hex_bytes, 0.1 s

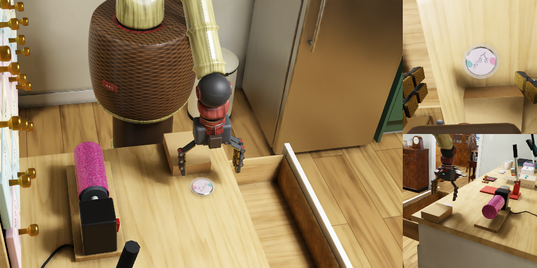R 110 1126 1151, 5 100 3, -98 6 -18, 132. Camera 1186, 5 65 75, 100 -8 0

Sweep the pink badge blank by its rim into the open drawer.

80480784C8078027E7000
